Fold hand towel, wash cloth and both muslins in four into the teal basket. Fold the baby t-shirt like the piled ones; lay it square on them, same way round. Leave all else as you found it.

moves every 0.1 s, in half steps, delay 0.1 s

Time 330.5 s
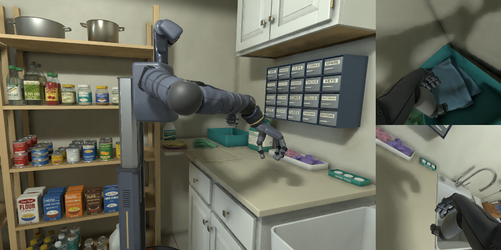C508 R581556451500600500600500496032t515524624i521570625m504570625r487570622l472572609e500501394 L597557676501600500524500403051t515486625i521420625m504420625r487419622l472418610e524485650

L522546511500488500500
L517546508500488500500
L513548506
L509548507500496500500
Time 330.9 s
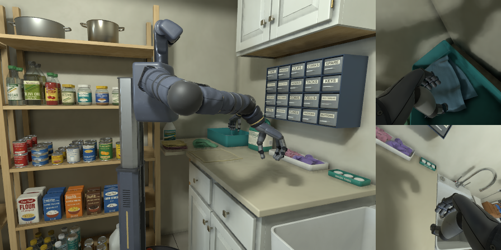C508 R581556451500600500600500496032t515524624i521570625m504570625r487570622l472572609e500501394 L602567678501600500533500406051t515486625i521420625m504420625r487419622l472418610e533491643

L509548505
L508546503
L506546503
L504544503
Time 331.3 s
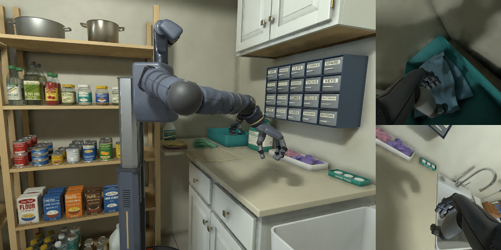C508 R581556451500600500600500496032t515524624i521570625m504570625r487570622l472572609e500501394 L604578679501600500534500406051t515486625i521420625m504420625r487419622l472418610e539498637

L502540502
L500534500
L500520500
hold
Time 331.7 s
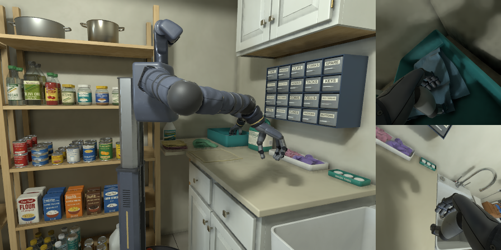C508 R581556451500600500600500496032t515524624i521570625m504570625r487570622l472572609e500501394 L604586680501600500534500406051t515486625i521420625m504420625r487419622l472418610e541505632

hold
hold
Lt500494500i500504500m500504500r500505500l500502500
Lt500493500i500505500m500505500l500503500
Li500505500m500505500r500505500
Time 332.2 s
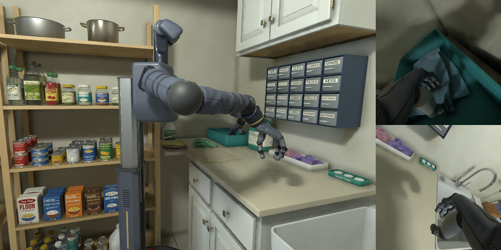C508 R581556451500600500600500496032t515524624i521570625m504570625r487570622l472572609e500501394 L604586680501600500534500406047t515484625i521422625m504422625r487422622l472419610e542506632

Lt500495500i500505500m500505500r500506499l500503500
Lt500496500i500505500m500505500r500506499l500503500
Lt500496500i500505500m500505500r500506500l500503500
Lt500495500i500505500m500505500r500505500l500503500
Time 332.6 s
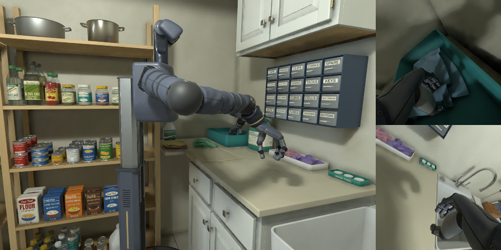C508 R581556451500600500600500496032t515524624i521570625m504570625r487570622l472572609e500501394 L604586680501600500534500406035t515478625i521428626m504427625r487428621l472422610e542505632

Lt500495500i500506500m500505500r500505500l500504500
Lt500495500i500506500m500505500r500506500
Lt500494500i500506500m500506500r500506500l500504500
Lt500494500i500507500m500506500r500506500l500504500
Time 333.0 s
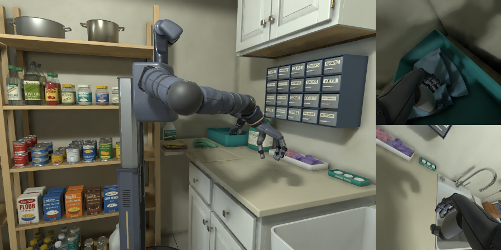C508 R581556451500600500600500496032t515524624i521570625m504570625r487570622l472572609e500501394 L604586680501600500534500406026t515474625i521433626m504432626r487433622l472427610e542505632

Lt500493499i500508499m500506499r500506499l500504500
Lt500492499i500509499m500507499r500506499l500505500
Lt500492499i500509499m500507499r501506500l500506500
Lt501497499i500508499r501506500l500506500
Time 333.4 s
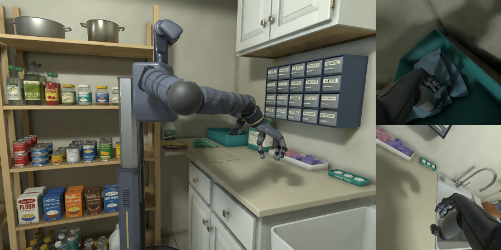C508 R581556451500600500600500496032t515524624i521570625m504570625r487570622l472572609e500501394 L604586680501600500534500406018t514471625i521438626m504437626r487439622l472432610e542505632

Li500503499m500507499r500506500l500506500
Lm500507499r500507499l500506500
Lm500507499r500507499l500506500
Lm500508499r500507499l500507499
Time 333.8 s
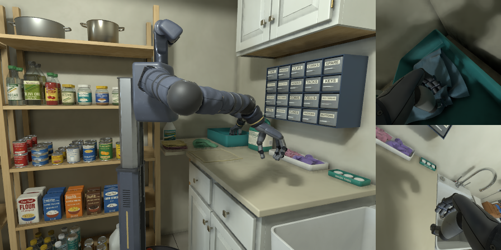C508 R581556451500600500600500496032t515524624i521570625m504570625r487570622l472572609e500501394 L604586680501600500534500406017t514473625i522440626m504442627r487445622l472440610e542505632

Lm500505499r500507499l500507499
Lt501489498i499506499m500504498r500503499
Lt501483496i499509498m501505497r501502499
Lt502479494i499511496m501506496
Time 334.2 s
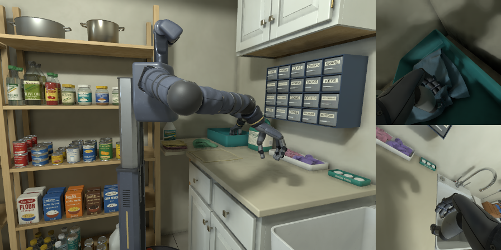C508 R581556451500600500600500496032t515524624i521570625m504570625r487570622l472572609e500501394 L604586680501600500534500406015t515473625i521441626m504443627r487449622l472448609e542505632

Lt502479494l500501500
Lm500507497r500503499
Lt502481495
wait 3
Li499510497
hold
Lm501508497
Ll500501500
L500500500500500498500i500511497r501503499
L504490500499500494500e496484513
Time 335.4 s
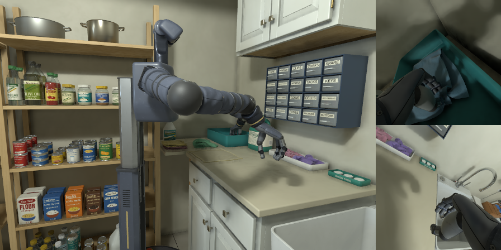C508 R581556451500600500600500496032t515524624i521570625m504570625r487570622l472572609e500501394 L604586680501600500534500406012t514470625i521442626m504443627r487449622l472449609e542505632

L506480499497500492500t502480494i500511496e490472519
L506476501497500490500m500508496r500503499l500501500
L504476501497500490500t502480494r500503499
L504474501497500490500
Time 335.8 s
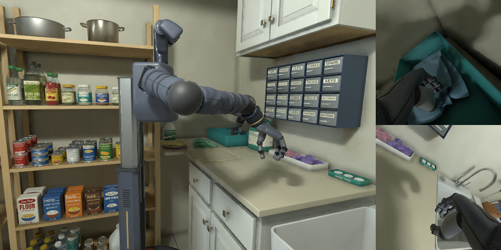C508 R581556451500600500600500496032t515524624i521570625m504570625r487570622l472572609e500501394 L605583680506600499533497406012t514471625i522443626m504444627r487450622l472450609e540501635

L506474501497500488500m501508497
L506476499497500488500
L504476500497500490500
L502484500
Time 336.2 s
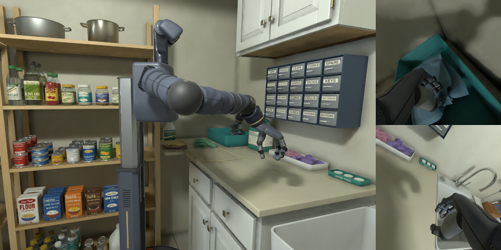C508 R581556451500600500600500496032t515524624i521570625m504570625r487570622l472572609e500501394 L607578680514599497533492406011t514471625i522443626m504445626r487451622l472450609e536497641

L502494500500500498500
L500500500
hold
hold
hold
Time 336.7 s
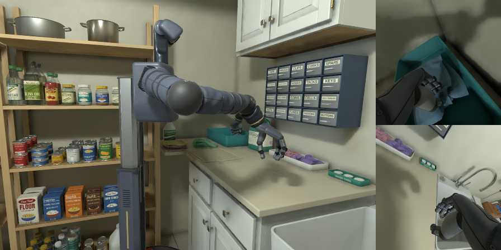C508 R581556451500600500600500496032t515524624i521570625m504570625r487570622l472572609e500501394 L607576680517599496532491406011t514471625i522443626m504445627r487451622l472450609e534495642

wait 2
L498510498
L498520496500500502500
L498526496502500504500
L498526496502500504500
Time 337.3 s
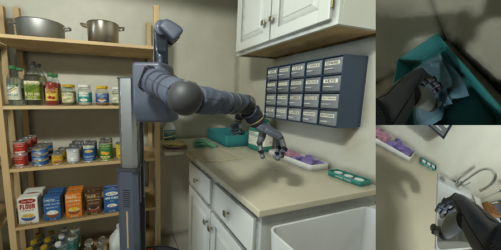C508 R581556451500600500600500496032t515524624i521570625m504570625r487570622l472572609e500501394 L607578680516599496533491406011t514471625i522443626m504445627r487451622l472450609e535496641

L497524494
L497524494500498502500
L496526497502500504500
L496524497502500504500
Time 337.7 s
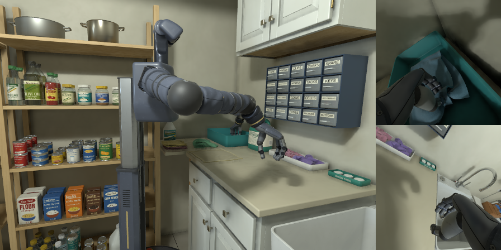C508 R581556451500600500600500496032t515524624i521570625m504570625r487570622l472572609e500501394 L606584679514599497533493406011t514471625i522443626m504445627r487452622l472450609e537500639

hold
hold
L500504500
L500506500
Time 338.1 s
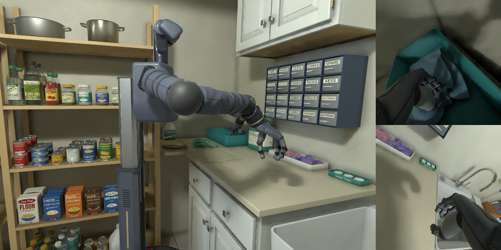C508 R581556451500600500600500496032t515524624i521570625m504570625r487570622l472572609e500501394 L606586678512599498533494406011t515471625i522443626m504445627r487452621l472451609e538502637

hold
L500500500
hold
hold
